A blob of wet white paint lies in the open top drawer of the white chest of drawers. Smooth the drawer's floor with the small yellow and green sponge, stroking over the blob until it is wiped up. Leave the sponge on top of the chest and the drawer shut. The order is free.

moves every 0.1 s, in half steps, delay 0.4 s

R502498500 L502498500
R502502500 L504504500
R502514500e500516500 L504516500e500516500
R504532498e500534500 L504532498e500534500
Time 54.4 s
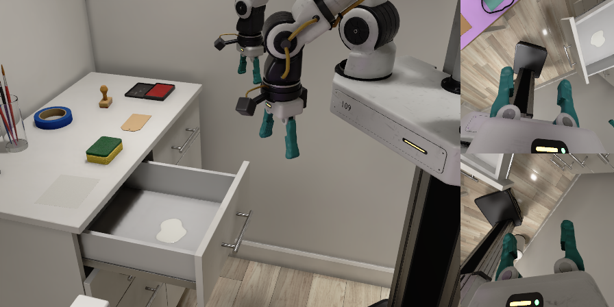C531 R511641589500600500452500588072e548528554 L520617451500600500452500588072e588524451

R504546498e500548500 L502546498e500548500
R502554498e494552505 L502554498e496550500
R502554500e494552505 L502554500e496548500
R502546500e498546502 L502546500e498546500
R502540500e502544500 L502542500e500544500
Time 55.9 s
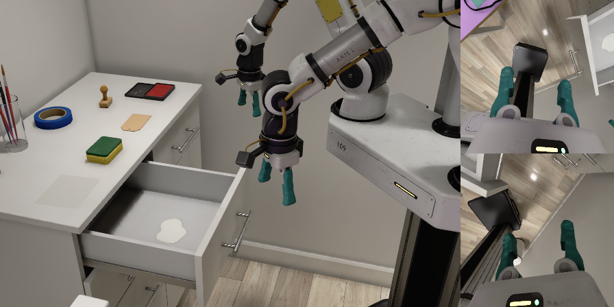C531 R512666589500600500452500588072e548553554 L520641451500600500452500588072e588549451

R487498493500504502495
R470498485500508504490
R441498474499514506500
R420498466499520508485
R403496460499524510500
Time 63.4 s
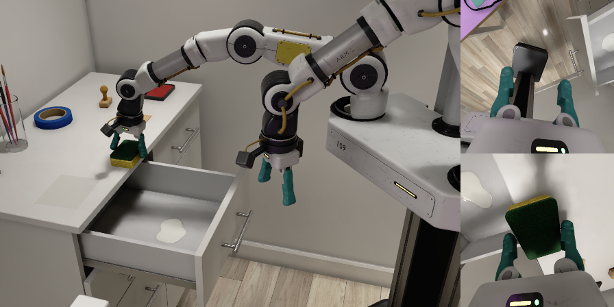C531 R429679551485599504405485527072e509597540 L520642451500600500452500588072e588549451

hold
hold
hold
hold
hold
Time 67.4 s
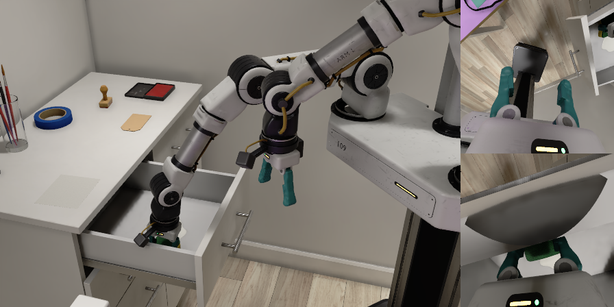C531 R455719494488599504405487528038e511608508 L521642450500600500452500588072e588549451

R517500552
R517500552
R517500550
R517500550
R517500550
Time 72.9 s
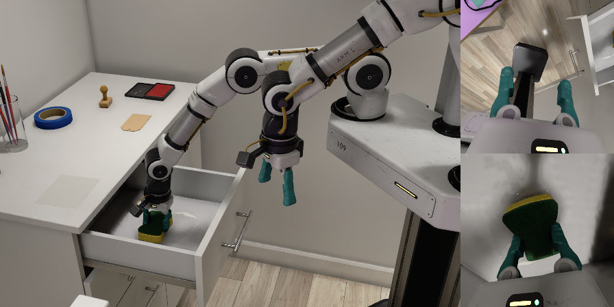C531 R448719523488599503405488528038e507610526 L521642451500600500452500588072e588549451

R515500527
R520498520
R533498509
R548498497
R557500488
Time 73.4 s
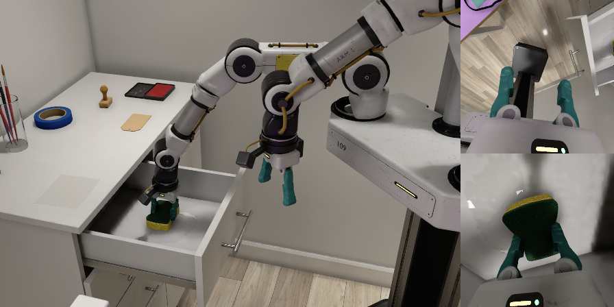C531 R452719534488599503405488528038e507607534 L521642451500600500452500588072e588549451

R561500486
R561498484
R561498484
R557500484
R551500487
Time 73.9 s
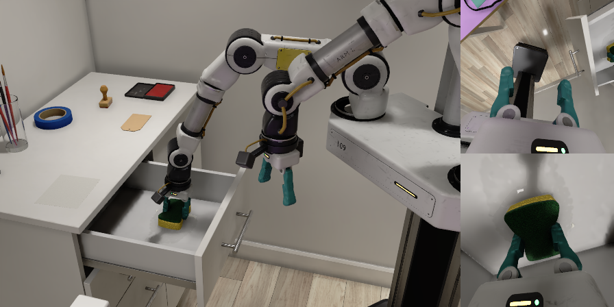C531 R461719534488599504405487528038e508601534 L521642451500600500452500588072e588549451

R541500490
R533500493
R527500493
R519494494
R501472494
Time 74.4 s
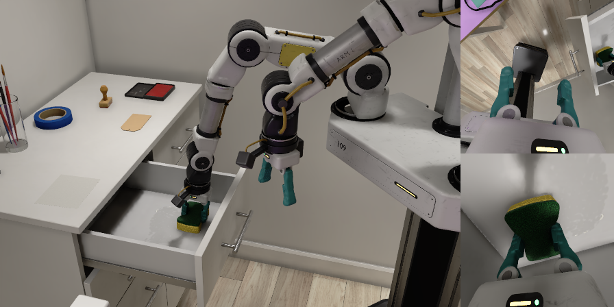C531 R473719530488599504405487528038e509595529 L521642451500600500452500588072e588549451

R483446494
R467420493
R457402496
R450396507
R446400522500500502500
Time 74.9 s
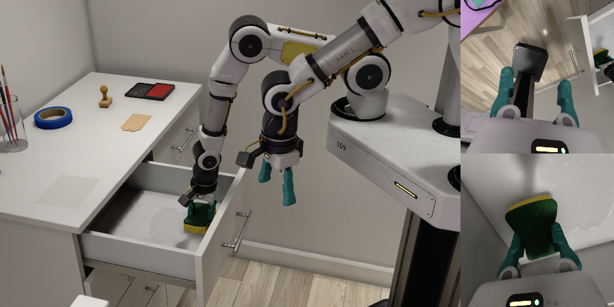C531 R477716529488599504405488528038e510592527 L520642451500600500452500588072e588549451

R442406538
R441412548500500502500
R439412555500500504500
R441416554e512486521
R452430543e507494513
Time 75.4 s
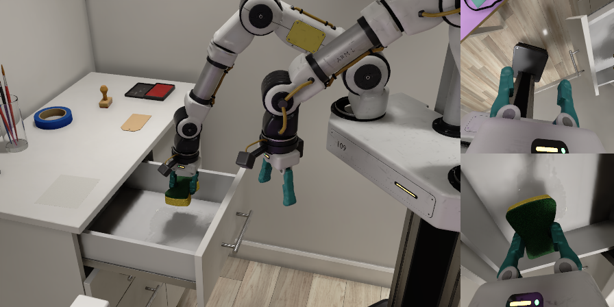C531 R465693531488599504405487528038e516577531 L521642451500600500452500588072e588549451

R465448530502500502500e503500510
R482470516
hold
hold
hold
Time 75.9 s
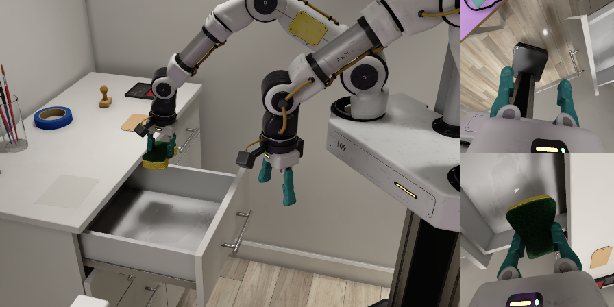C531 R451673543486599504405486527038e519572538 L521642451500600500452500588072e588549451

hold
R503520494
R503546486498500498500
R504578476
R501596470498502498500
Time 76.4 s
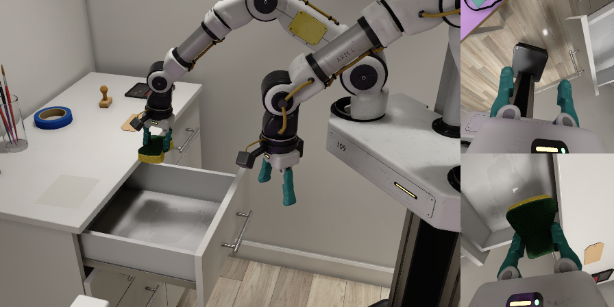C531 R449671545485599505405485527038e520572539 L521642451500600500452500588072e588549451

R501606472500502498500
R500606480500502498500
R499606490
R496600498
R496586500
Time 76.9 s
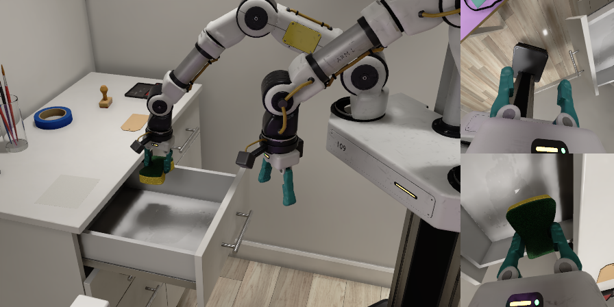C531 R449688540487599503405487528038e515581537 L520642451500600500452500588072e588549451

R498568500
R500550500
R502534500
R504518500
R508506497
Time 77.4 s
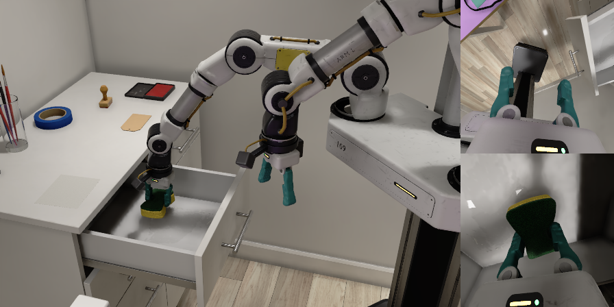C531 R447712538489599503405488529038e508602536 L520642451500600500452500588072e588549451

R521504494
R535502490
R547500487
R551500485
R551500485
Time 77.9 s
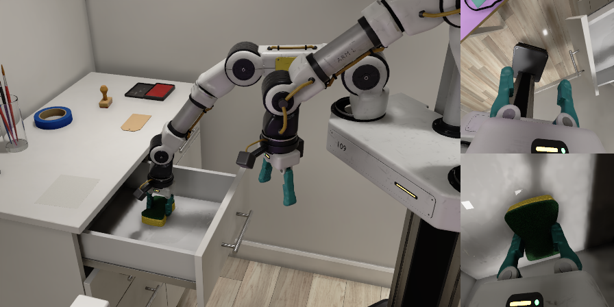C531 R448719538488599504405487529038e508609536 L521642451500600500452500588072e588549451

R551500485
R551500485
R553500487
R553500487
R551500485
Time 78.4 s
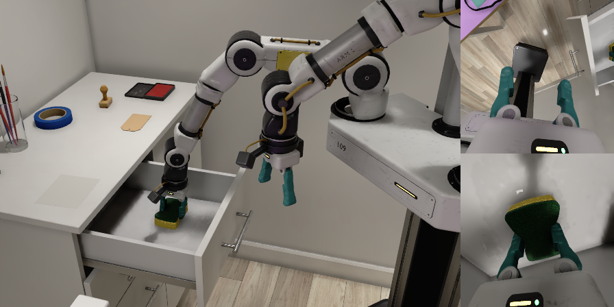C531 R458719535487599504405487529038e508602533 L521642451500600500452500588072e588549451

R551498485
R551500485
R547500487
R539500490
R531500491
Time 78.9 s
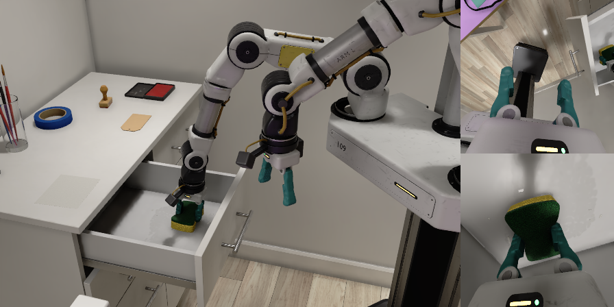C531 R470719531487599504405487529038e509596530 L521642451500600500452500588072e588549451

R525500493
R517498494
R508490497
R490464497
R475434494
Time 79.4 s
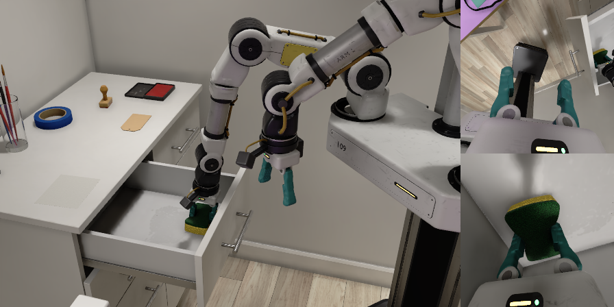C531 R479719529487599504405487529038e510593526 L521642451500600500452500588072e588549451

R463410492
R457400496
R447400511
R441404528500500502500
R438412543
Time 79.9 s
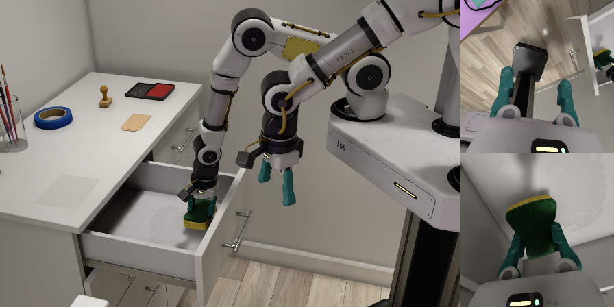C531 R477710528488599504405487529038e511587526 L520642451500600500452500588072e588549451

R437416551500498502500
R437418555500500504500
R439420553
R450434543
R463450532500500502500
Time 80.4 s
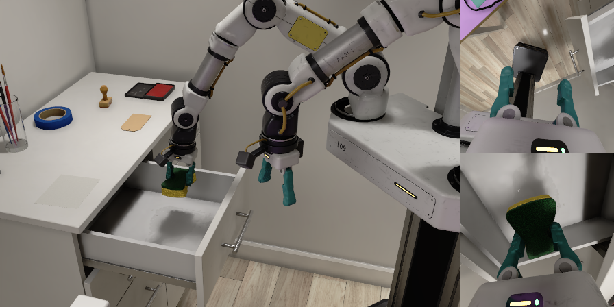C531 R462687533487599504405487529038e518574532 L520642451500600500452500588072e588549451

R480472518
hold
hold
hold
hold
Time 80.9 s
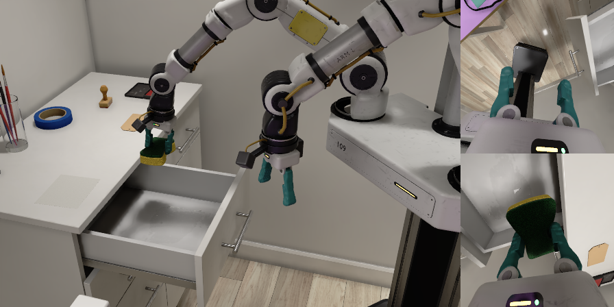C531 R449671544485599504405485529038e520572539 L520642451500600500452500588072e588549451

hold
hold
hold
hold
hold
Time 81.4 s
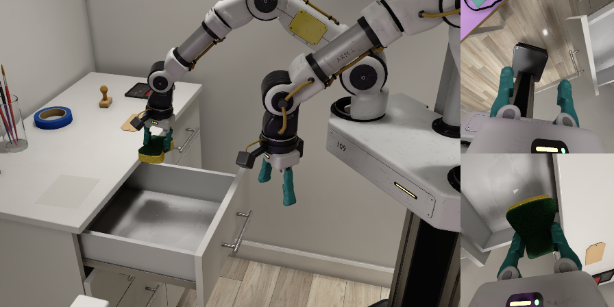C531 R449671545485599504405484529038e520572539 L521642451500600500452500588072e588549451

hold
hold
hold
R492496501502500502500
R477498506
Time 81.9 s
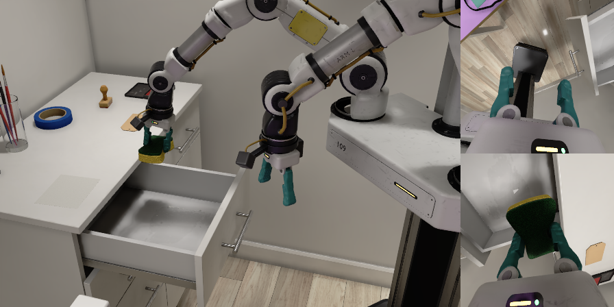C531 R449671545485599504405484529038e520572539 L520642451500600500452500588072e588549451

R455500513502500504500
R440500518
R430500521503498506500
R426502522503498506500
R435508517503500506500
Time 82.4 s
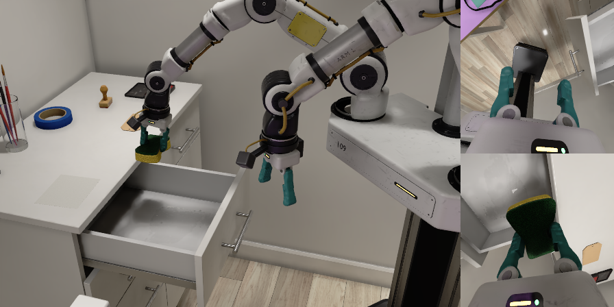C531 R446671546484599505406484528038e519574539 L521642451500600500452500588072e588549451

R449514513501500506500
R469522509
R483524506
R492520503
R496514500500500502534
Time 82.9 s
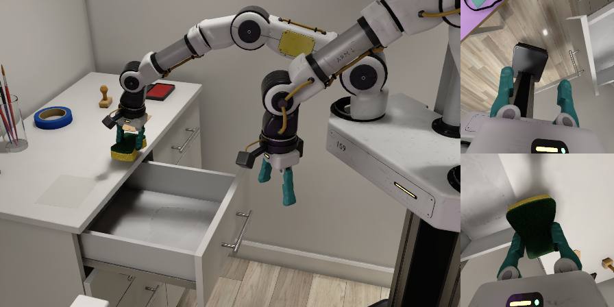C531 R429673550481598506406480528038e512589540 L520642451500600500452500588072e588549451

hold
hold
R504498500
hold
hold
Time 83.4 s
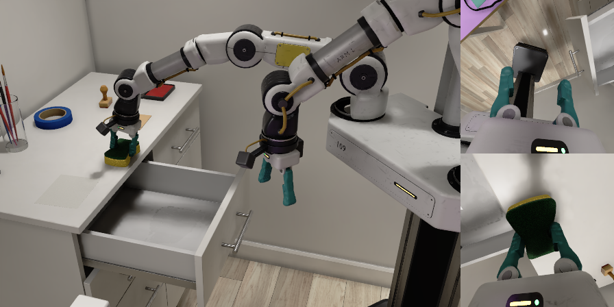C531 R424678552480598506406479528038e509600541 L521642451500600500452500588072e588549451

hold
hold
R506486497
R512476497
R521462492500504500500
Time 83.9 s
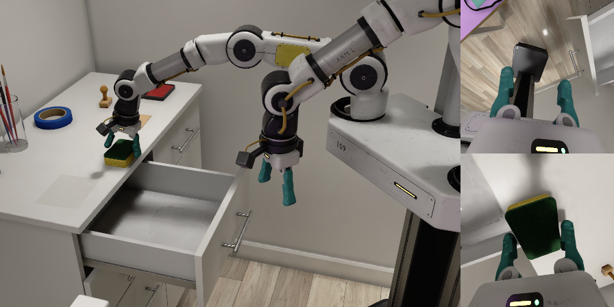C531 R424678552480598506406479528072e509600541 L520642451500600500452500588072e588549451

R535458484500508498500
R549466471500518496500
R562484461498526496500
R572498452497534494500
R575506448495538494500
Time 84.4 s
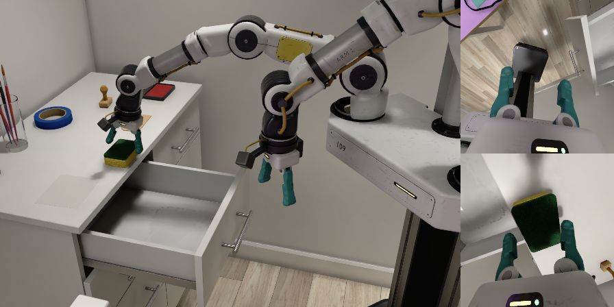C531 R427673551480598506407479529072e510595541 L520642451500600500452500588072e588549451

R577508446495540494500
R579510446495540492500
R577510446497538492500
R577510444497538492500
R577510444495540494500
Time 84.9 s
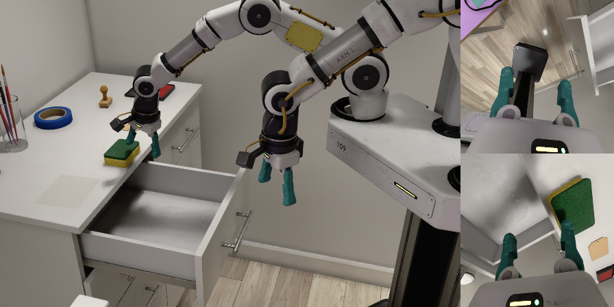C531 R442672540484598508417482552072e516578534 L520642451500600500452500588072e588549451

R577510446495540494500
R579510446495540492500
R577510446497540492500
R575510446497540494500
R577510446497540494500
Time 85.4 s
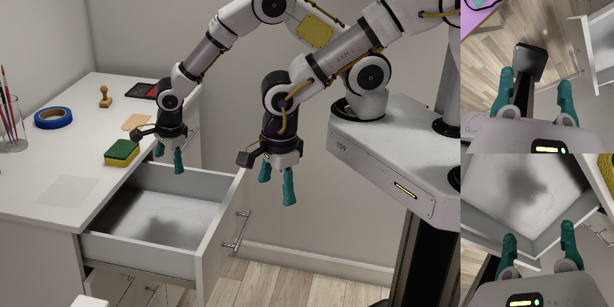C531 R461674527492599509438488578072e521569525 L520642451500600500452500588072e588549451

R577510446495538494500
R577510446495538492500
R575510446495540494500
R575510446495540494500
R571514448495538494500
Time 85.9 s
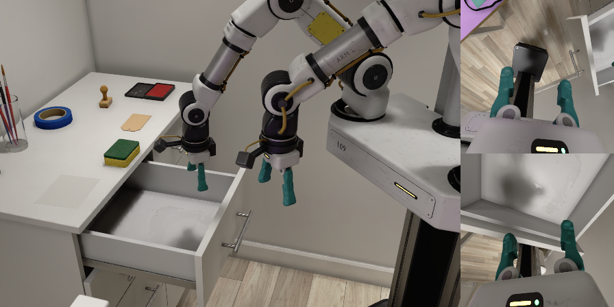C531 R480677514500600507468493594072e527564516 L520642451500600500452500588072e588549451

R566522453495536494500
R547542465498536498500
R528560479498534502500
R507566491499530506500
R492562501499524508500
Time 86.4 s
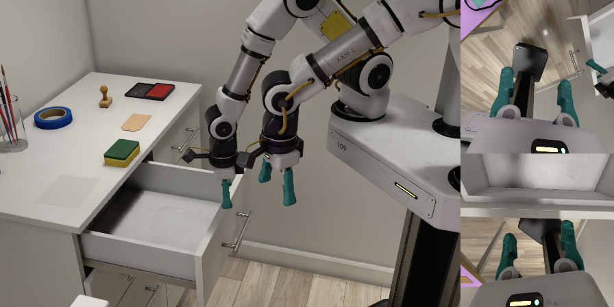C531 R498681500506600502501497600072e533561509 L521642450500600500452500588072e588549451

R477542508499514508500
R465522512501508510500
R450506517503502514500
R432500519504500516500
R408498528504500520500
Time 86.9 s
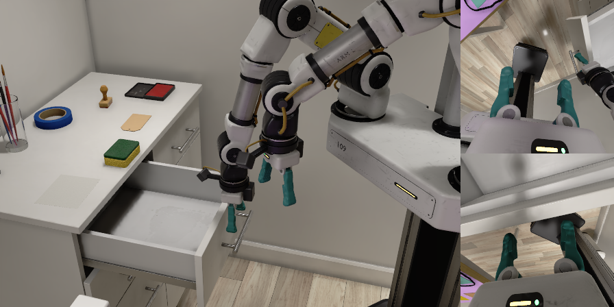C531 R501696497503600500527499596072e527570503 L520642450500600500452500588072e588549451

R395498531506500521500
R389498534506500521500
R391498533506500521500
R395498531504500520500
R399498531504500520500
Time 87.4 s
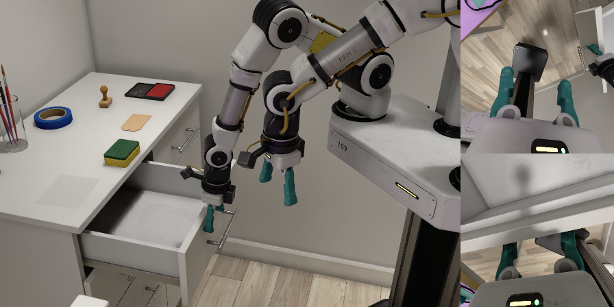C531 R485698502491600503528500596072e523575503 L521641450500600500452500588072e588549451

R401498530504500518500
R405498530504500516500
R405498530504500516500
R407498530504500516500
R408498528504500516500
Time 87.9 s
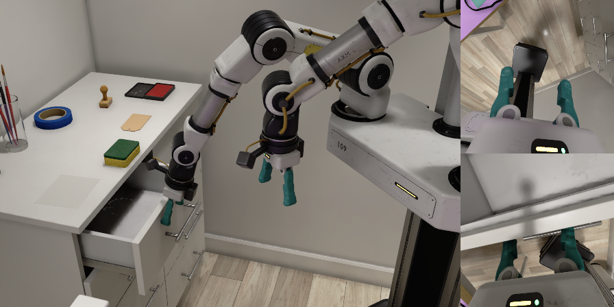C531 R459698509475597508528500596072e518584505 L521642450500600500452500588072e588549451

R414498527503500514500
R434498521503500512500
R457498512503500508500
R481496506
hold
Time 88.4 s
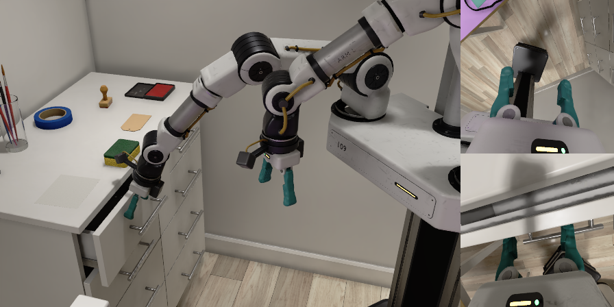C531 R435699516464593511528500596072e512596509 L521642450500600500452500588072e588549451

hold
hold
hold
hold
hold
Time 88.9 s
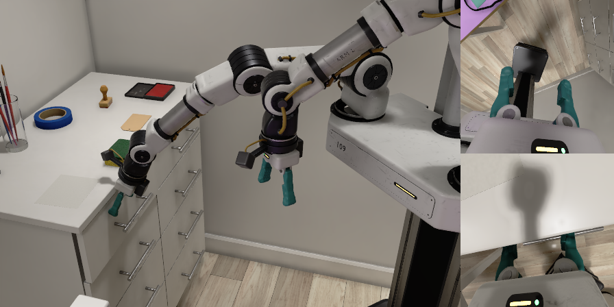C531 R426699519460591512528499596072e510604511 L520642451500600500452500588072e588549451

hold
hold
R500498500
R498498500500500502500
R496498502
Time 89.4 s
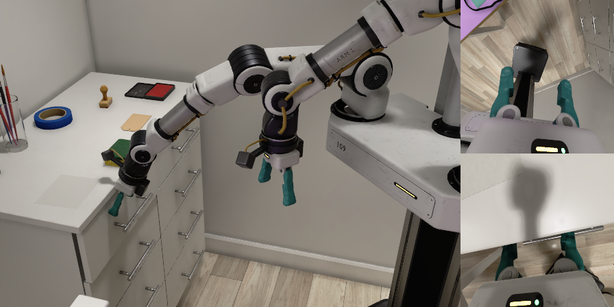C531 R427699519460591512528499596072e510604511 L520642451500600500452500588072e588549451

R494498503
R492498503
R494498501
R494496501
R494496501
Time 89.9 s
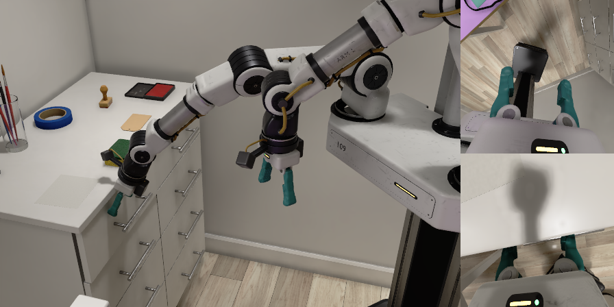C531 R426699519459591512528500596072e510604511 L521642451500600500452500588072e588549451

R492496503
R488496503
R500498500500500500500
R500498500500500502500
hold
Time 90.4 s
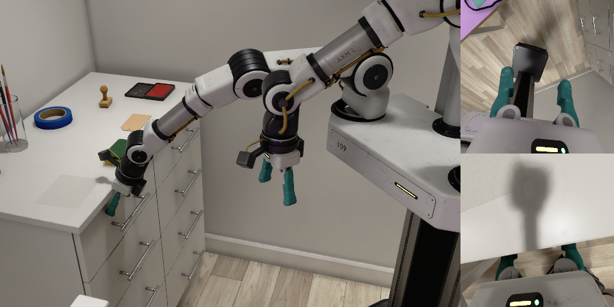C531 R424699520460591512528499596072e510607512 L521641451500600500452500588072e588549451

hold
hold
hold
R504496500
R519492494498500502500
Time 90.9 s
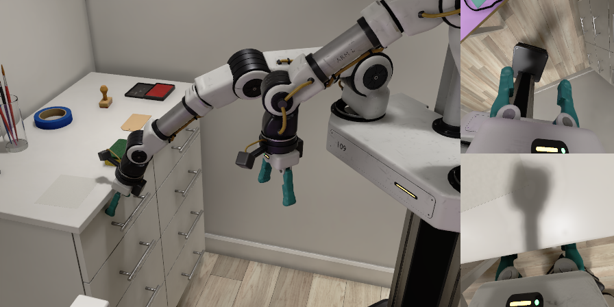C531 R424699519460591512528500596072e510606512 L520642450500600500452500588072e588549451

R543486488
R570470479498500496500
R588456475499500490500
R594440472496500482500
R586432475494500477500
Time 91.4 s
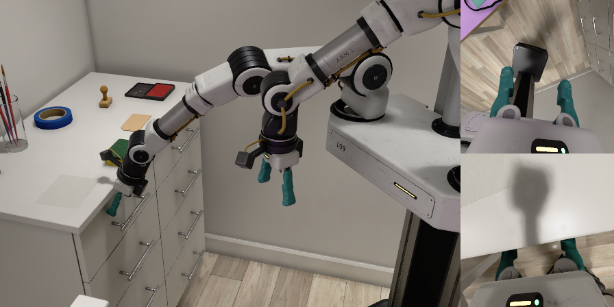C531 R426698519459591512528500596072e510605512 L520642451500600500452500588072e588549451

R568438481494500477500
R551454487496500480500
R529474493
hold
R506498499
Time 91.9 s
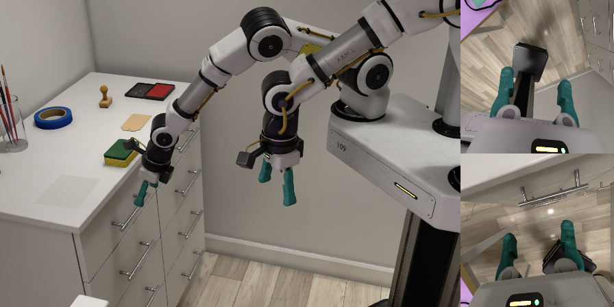C531 R446686513470595508528501596072e517583508 L521642451500600500452500588072e588549451

hold
hold
hold
hold
hold
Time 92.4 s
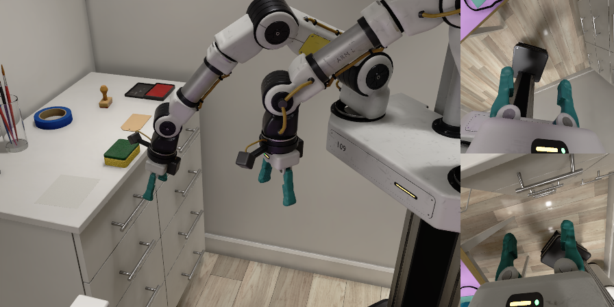C531 R451682512476597507528500596072e520576508 L520642451500600500452500588072e588549451

hold
hold
hold
hold
hold
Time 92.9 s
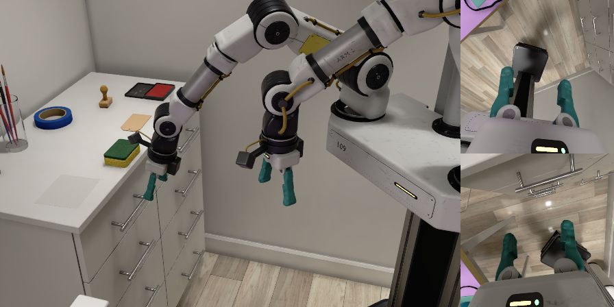C531 R451682512476597507528500596072e520576508 L521642451500600500452500588072e588549451

hold
hold
hold
hold
hold
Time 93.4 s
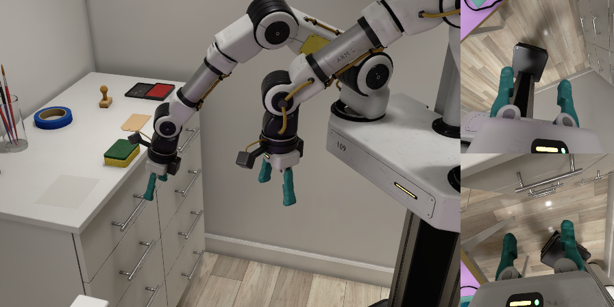C531 R451682512476597507528500596072e520576508 L521642451500600500452500588072e588549451

hold
hold
hold
hold
hold
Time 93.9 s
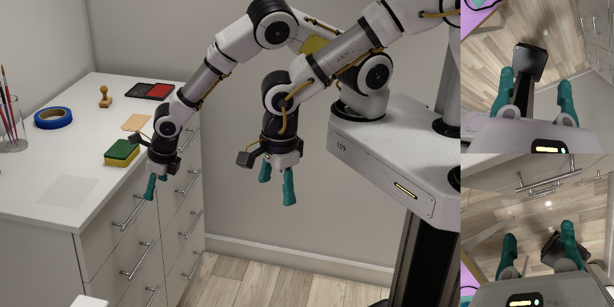C531 R451682512476597507528500596072e520576508 L521642451500600500452500588072e588549451

done
